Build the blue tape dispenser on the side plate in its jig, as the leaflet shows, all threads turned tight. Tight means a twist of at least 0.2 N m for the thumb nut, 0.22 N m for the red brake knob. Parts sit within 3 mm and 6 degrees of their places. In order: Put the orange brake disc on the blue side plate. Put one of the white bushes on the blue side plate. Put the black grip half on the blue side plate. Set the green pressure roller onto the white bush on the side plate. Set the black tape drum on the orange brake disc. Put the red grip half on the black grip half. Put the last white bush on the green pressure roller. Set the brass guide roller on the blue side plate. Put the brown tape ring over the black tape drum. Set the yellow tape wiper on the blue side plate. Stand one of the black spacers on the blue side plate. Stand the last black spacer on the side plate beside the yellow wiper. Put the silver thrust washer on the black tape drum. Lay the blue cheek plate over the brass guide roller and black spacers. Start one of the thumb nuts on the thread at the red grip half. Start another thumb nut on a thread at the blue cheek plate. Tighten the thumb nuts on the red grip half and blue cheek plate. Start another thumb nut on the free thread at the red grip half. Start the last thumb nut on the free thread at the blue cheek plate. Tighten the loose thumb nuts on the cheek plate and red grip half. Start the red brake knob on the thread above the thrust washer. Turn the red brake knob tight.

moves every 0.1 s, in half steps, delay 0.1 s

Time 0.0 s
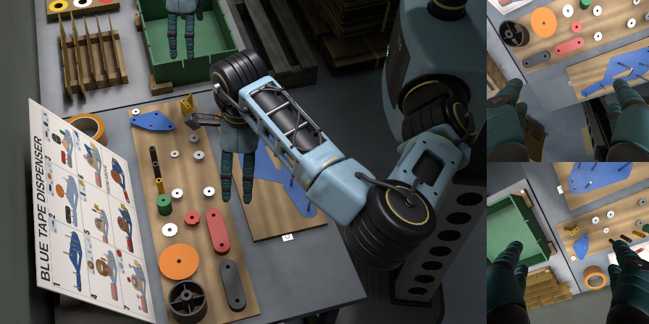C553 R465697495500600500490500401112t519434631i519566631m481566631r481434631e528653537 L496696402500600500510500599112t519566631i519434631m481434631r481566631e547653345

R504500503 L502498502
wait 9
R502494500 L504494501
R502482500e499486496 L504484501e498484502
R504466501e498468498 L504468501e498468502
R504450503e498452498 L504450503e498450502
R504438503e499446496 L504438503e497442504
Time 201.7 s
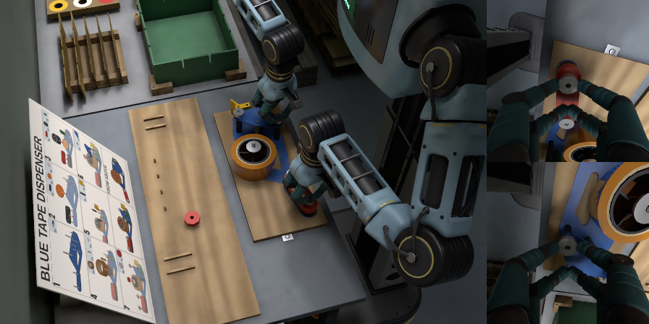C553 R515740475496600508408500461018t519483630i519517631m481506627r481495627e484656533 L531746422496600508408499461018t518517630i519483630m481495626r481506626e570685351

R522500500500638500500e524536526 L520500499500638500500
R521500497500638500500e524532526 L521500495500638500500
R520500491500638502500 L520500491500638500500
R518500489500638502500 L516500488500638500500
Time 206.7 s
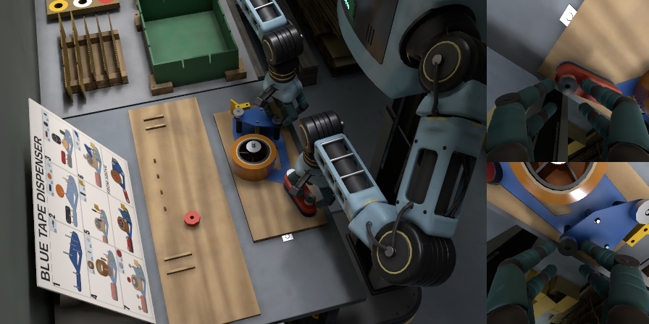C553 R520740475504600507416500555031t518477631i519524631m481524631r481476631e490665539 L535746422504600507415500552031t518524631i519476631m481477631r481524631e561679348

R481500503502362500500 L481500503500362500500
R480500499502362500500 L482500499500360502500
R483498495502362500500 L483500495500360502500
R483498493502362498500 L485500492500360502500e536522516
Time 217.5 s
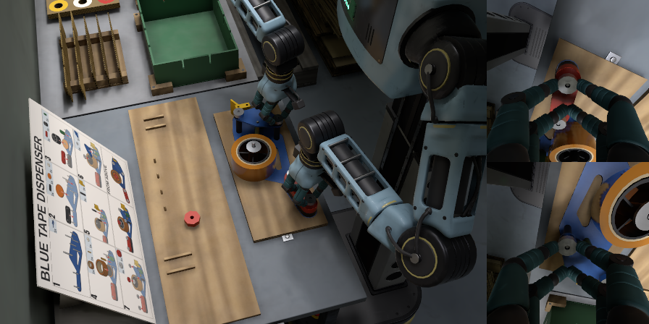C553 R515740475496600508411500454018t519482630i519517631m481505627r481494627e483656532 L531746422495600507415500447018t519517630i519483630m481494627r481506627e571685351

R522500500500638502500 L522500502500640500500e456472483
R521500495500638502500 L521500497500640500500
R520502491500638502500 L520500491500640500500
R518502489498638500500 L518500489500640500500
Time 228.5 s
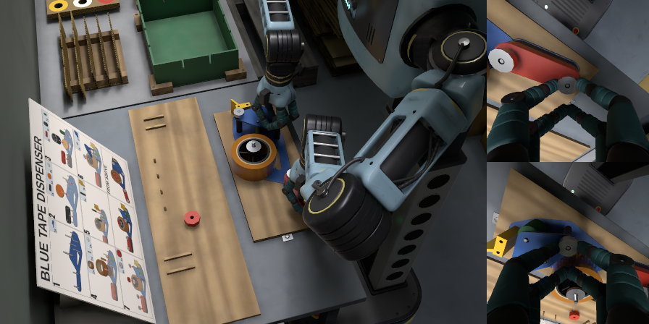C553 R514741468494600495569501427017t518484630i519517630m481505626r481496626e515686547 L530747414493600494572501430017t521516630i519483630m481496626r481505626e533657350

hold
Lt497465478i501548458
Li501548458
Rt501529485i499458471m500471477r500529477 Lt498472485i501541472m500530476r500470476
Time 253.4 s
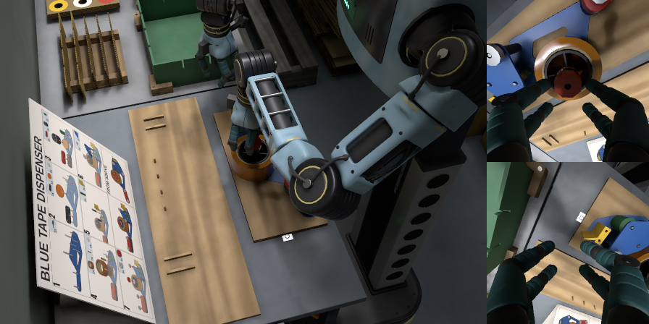C553 R482730497500600500571500430032t519476631i519524631m481523631r481477631e513664566 L498737452492600502472500404042t519530631i519471631m481471631r481529631e532684380

Lt500493500i500505500m500505500r500495500
Lt500494500i500505500m500505500r500495500
L502498500500502500500t500500499i500505500m500505500r500495500
L504498503500508500500t500496499i500505499m500504499r500496499
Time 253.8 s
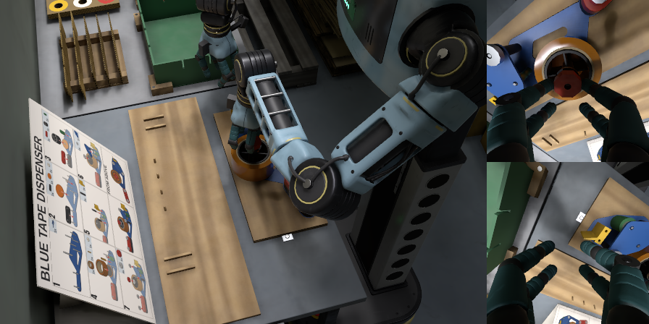C553 R482730497500600500571500430032t519476631i519524631m481523631r481477631e513664566 L498737452492600502472500404031t519523632i519476631m481477631r481523631e532684380

L504500503500522500500t500489497i500514496m500512496r500488496
L507500507500560502500t500483494i500522492m500519492r500480492
L510500512500598500500t500482493i500523490m500519491r500480491
L514500514500626500500t500481493i500525490m500514494r500486494
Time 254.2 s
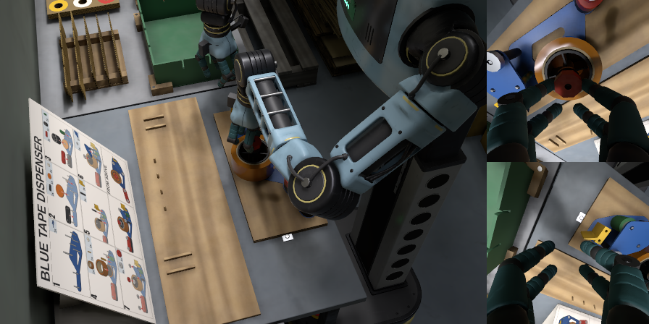C553 R482730497500600500571500430032t519476631i519524631m481523631r481477631e513664566 L498737452492600503458500409028t519522631i519478631m481488628r481512628e531683379

L518500513500636500500m500508497r500493497
L521498507500640500500
L524500504500640500500t499482494m500507497
L524500500500640500500t499483494i500523491m500505497r500494497
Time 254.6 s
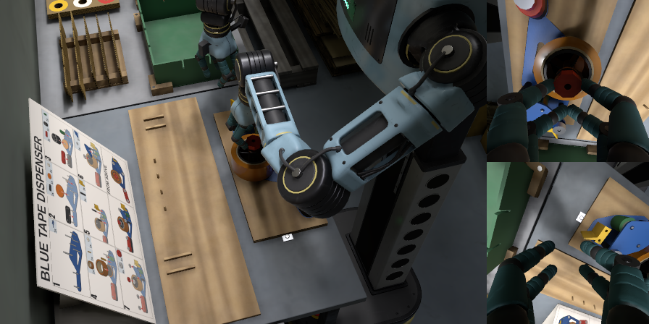C553 R482730497500600500571500430032t519476631i519524631m481523631r481477631e513664566 L501737455497600508406499465027t519521631i519478631m481494626r481506626e526677378

L523500496500640500500t499484495i500521492m500504498r500496498
L522500491500640500500t500485495i500520493m500503499r500497499
L520500487500640500500m500503499
L517500484500640500500
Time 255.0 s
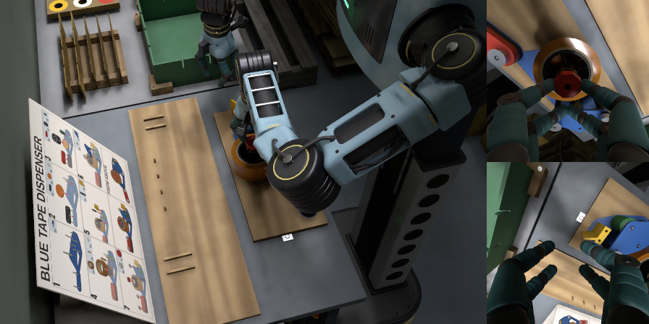C553 R482730497500600500571500430032t519476631i519524631m481523631r481477631e513664566 L505737454503600507412500547027t518521631i519478631m481494626r481506626e522670377

L513500482500640500500t500486496i500520493m500503499r500497499
L509500479500640500500i500519493m500502499
L505500479500640500500
L502500478500640500500m500501499r500498499
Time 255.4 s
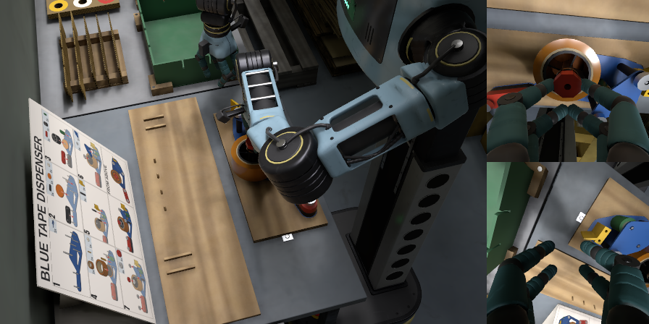C553 R482730497500600500571500430032t519476631i519524631m481523631r481477631e513664566 L507737452508600502477500597027t519521631i519478631m481493626r481507626e518664378

L495502479498640500500t500487497i500518494m500501500r500499500
L491502480498640500500t500488497i500518494
L489502482498640500500i500517495m500500501r500500499
L484500485500642500500t500490497i500515496m500498501r500502501
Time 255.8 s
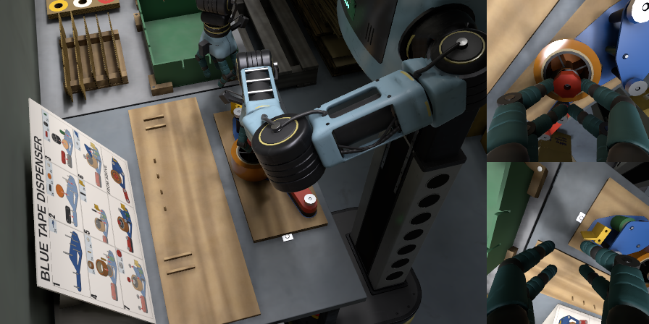C553 R482730497500600500571500430032t519476631i519524631m481523631r481477631e513664566 L506737448506600495558501581028t519521631i519477631m481493627r481507627e515658379

L483500489500642500500t500491497i500513496m500496501r500504501
L481502495500640500500t500492498i500511497m500495501r500505502
L480502499498640500500t500493498
L481500503498640500500t500490498i500514496m500501500r500499500
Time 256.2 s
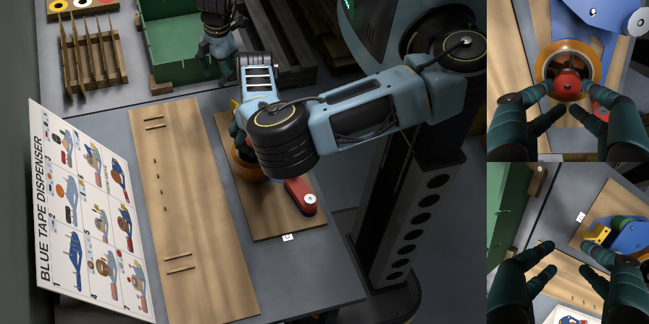C553 R482730497500600500571500430032t519476631i519524631m481523631r481477631e513664566 L503737446500600492600501510028t519521631i519477631m481490628r481510628e513652381

L483500507498640500500t500486496i500520493m500508497r500492497
L484500512500640500500t500484494i500523491m500511495r500489495
L488500514500632500500t500485495i500522492m500507497r500493497
L492500511500594500500t500488496i500517494m500499500r500501500
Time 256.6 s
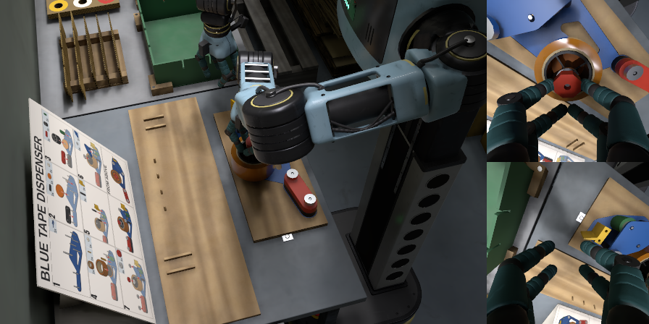C553 R482730497500600500571500430032t519476631i519524631m481523631r481477631e513664566 L500737447494600493573500432027t519521631i519477631m481493626r481506626e511647383

Lt499490497i500515495m500497501r500503501
Lt499491497i500513496m500496501r500504501
L502500500m500498501
Lt500487496i500517494m500503499r500498499
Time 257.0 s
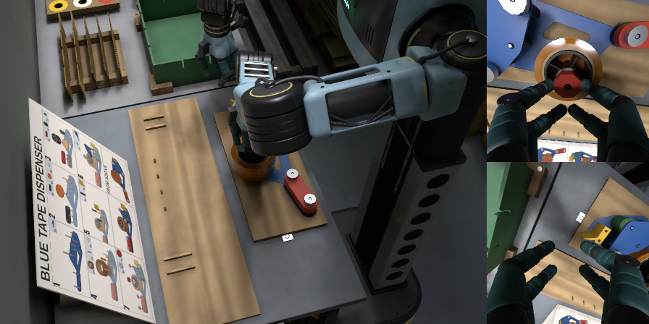C553 R482730497500600500571500430032t519476631i519524631m481523631r481477631e513664566 L498737449492600496540500408028t519522631i519477631m481491627r481508627e511645385

Lt500489497i500515495m500505498r500495498
Lt500496499i500505498m500501499r500498499
Lt500501500i500499500m500497501r500503501
L502500498502494502500t500503500i500497500m500494501r500505501
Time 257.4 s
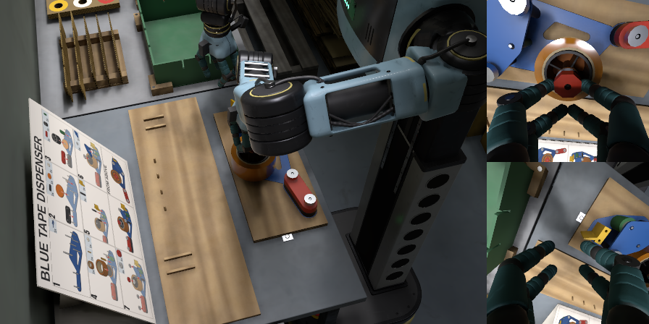C553 R482730497500600500571500430032t519476631i519524631m481523631r481477631e513664566 L498737449492600496540500408028t519522631i519477631m481493626r481507626e511645385

L503500496502482502500t500505500i500495500m500493501r500507501
L507500493500444500500t500508500i500492500m500486503r500515503
L512498488500404500500t500505500i500496500m500486503r500515503
L516498486500374500500t500502500m500488503r500513503
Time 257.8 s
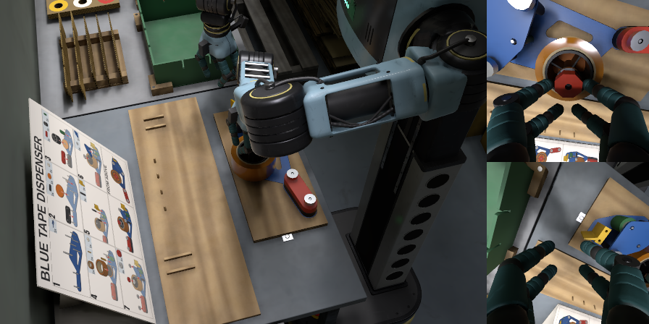C553 R482730497500600500571500430032t519476631i519524631m481523631r481477631e513664566 L499738448492600496551500414039t519528631i519472631m481485628r481515628e511646384

L520498487500364500500t500499500m500492502
L522500491500362500500m500495501r500504501
L523500496500362500500r500503501
L522500500502360500500
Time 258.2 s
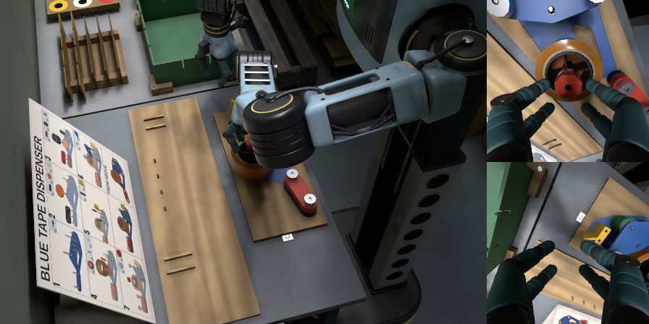C553 R482730497500600500571500430032t519476631i519524631m481523631r481477631e513664566 L501737446498600492597500474043t519529631i519471631m481473631r481527631e512650382

L522500502500360500500r500501500
L519498507500360500500
L518500511500362500500
L516500515500362502500
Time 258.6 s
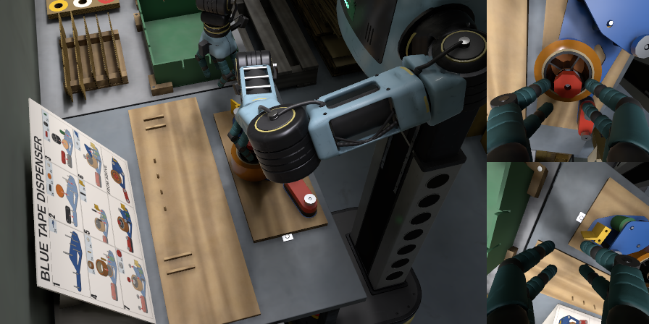C553 R482730497500600500571500430032t519476631i519524631m481523631r481477631e513664566 L505737447505600493583500555042t519529631i519471631m481472631r481529631e514655380

L512500516500362502500
L507498517500360500500
L503498519502360500500
L499498518502360500500
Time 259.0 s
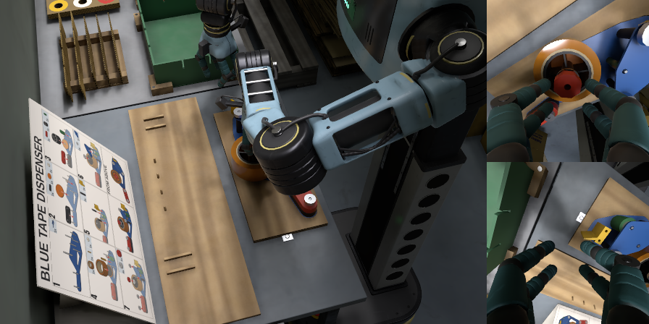C553 R482730497500600500571500430032t519476631i519524631m481523631r481477631e513664566 L507737450508600499514500599042t519529631i519471631m481472631r481529631e517661379

L497500518500362500500
L492500515500362500500
L488500514500362500500
L484498510500360500500
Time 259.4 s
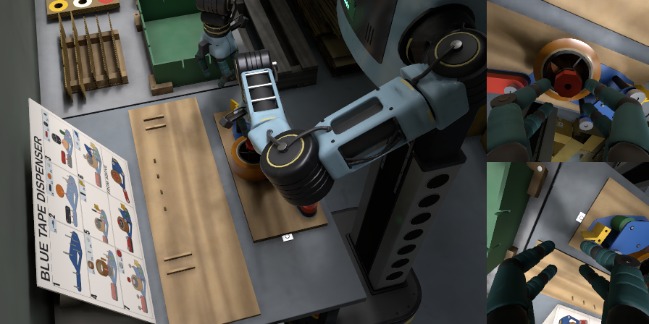C553 R482730497500600500571500430032t519476631i519524631m481523631r481477631e513664566 L506737453507600505436500577042t519529631i519471631m481472631r481529631e520667378

L485500506500360500500
L484500501500360502500
L484500497502362502500
L483498493502362502500
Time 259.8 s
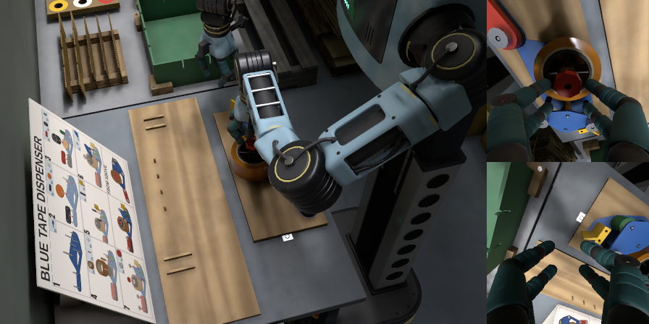C553 R482730497500600500571500430032t519476631i519524631m481523631r481477631e513664566 L503737455500600508400500502042t519529631i519471631m481472631r481529631e523673377

L485498490502362500500
L486500486500360500500
L490500484500368500500
L496500487500408500500
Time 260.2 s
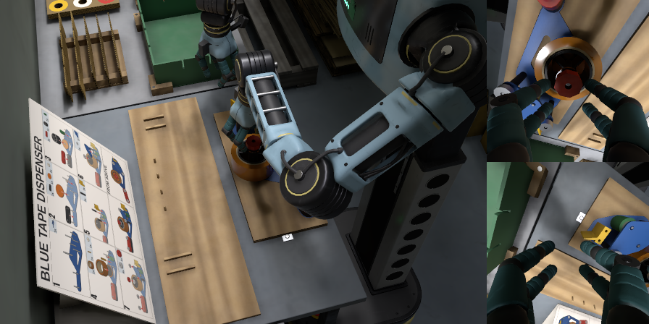C553 R482730497500600500571500430032t519476631i519524631m481523631r481477631e513664566 L499737454494600506431500427042t519529631i519471631m481472631r481529631e528679378

L499500492500452502500
hold
hold
hold
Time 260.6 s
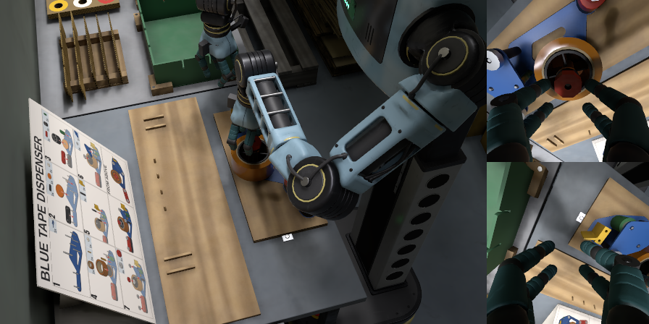C553 R482730497500600500571500430032t519476631i519524631m481523631r481477631e513664566 L498737452491600503467500406042t519529631i519471631m481472631r481529631e531682379

L502498500t500495500i500505500m500505500r500495500
L502498500500502500500i500510500
Lt500495500i500505500r500495500
L502500500500504500500t500495500i500504500m500504500r500495500
L504500501500508500500t500497500i500499500m500504500r500495500
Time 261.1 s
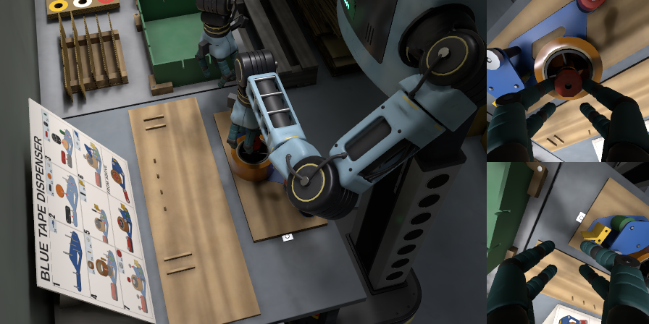C553 R482730497500600500571500430032t519476631i519524631m481523631r481477631e513664566 L498737452491600503466499406032t519524631i519477631m481476631r481524631e531682379

L504500501500520500500t500497499i500504499r500497499
L509500508500558500500t500491497i500514496m500511496r500489496
L512500512500598500500t500485495i500523492m500519493r500481493
L516500513500626500500t500484494i500525491m500520492r500480492
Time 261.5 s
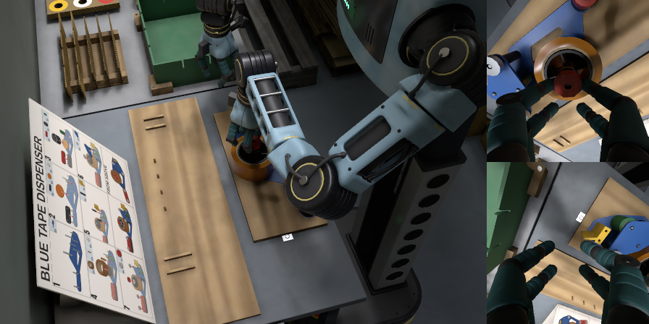C553 R482730497500600500571500430032t519476631i519524631m481523631r481477631e513664566 L499737453492600504454499411029t519523631i519477631m481481630r481519630e530681379

L518500511500636500500t500482494i500525490m500515494r500485494
L521500507500638500500m500508497r500492497
L522500503500638500500r500493497
L523500498500638500500
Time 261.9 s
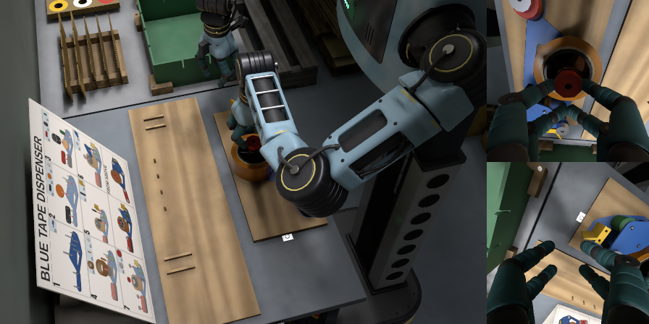C553 R482730497500600500571500430032t519476631i519524631m481523631r481477631e513664566 L501738455497600508405499470027t519522631i519479631m481494626r481506626e525675378

L521500495500638500500
L520500491500638500500
L518500487500640500500t500484495i500524491m500506497r500494497
L515500484500640500500
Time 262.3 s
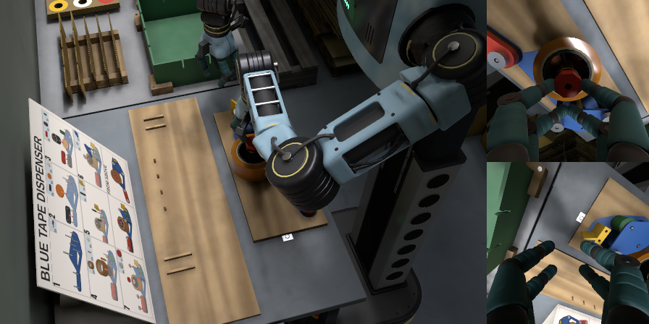C553 R482730497500600500571500430032t519476631i519524631m481523631r481477631e513664566 L505738455504600507414499551027t519522631i519478631m481494626r481506626e521669377

L513500482500640500500t500485495i500523492m500505498r500495498
L507500479500638500500t500486495i500522492m500504498r500496498
L503500478498638500500t500487496i500521492m500503498r500497498
L499500480498638500500i500521493m500502499r500497499
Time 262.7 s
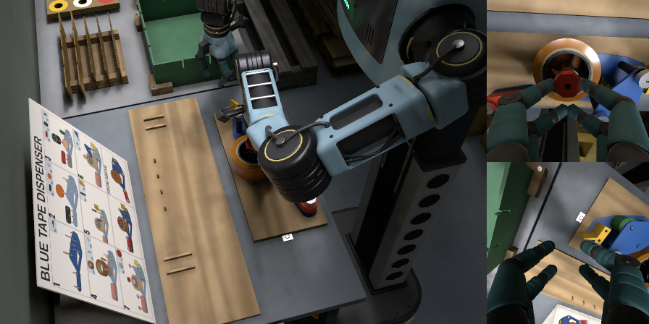C553 R482730497500600500571500430032t519476631i519524631m481523631r481477631e513664566 L507738451508600502481500598027t519521631i519478631m481494626r481506626e518663378

L495502479500640500500i500520493r500498499
L491502482500640500500t500488496
L488502484500640500500m500502499
L484500487500638500500
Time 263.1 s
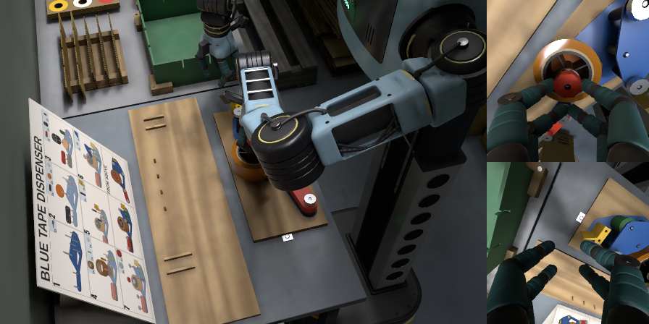C553 R482730497500600500571500430032t519476631i519524631m481523631r481477631e513664566 L506738448506600495560500580028t519521631i519478631m481493626r481507626e515657380

L483500491500638500500
L480500497498638500500
L482500501498640500500t500487496i501522492m500503498r500497498
L481500505500640500500
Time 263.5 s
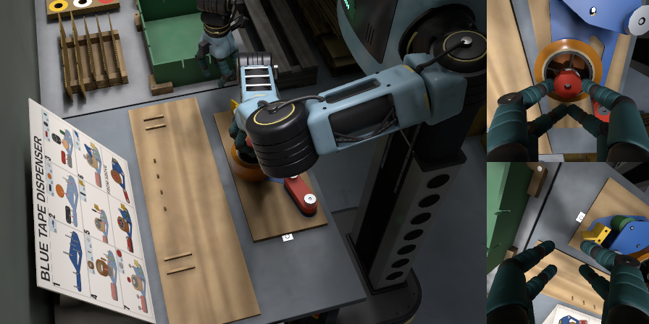C553 R482730497500600500571500430032t519476631i519524631m481523631r481477631e513664566 L503738446500600492600501509028t519522631i519478631m481493626r481507626e513652381

L483500507500640500500t500486496i501523491m500505498r500496498
L486500512500638500500t500485495i501523491m500505498r500495498
L490500515500630502500i501524490m500506497r500494497
L494500511500592500500i501523491
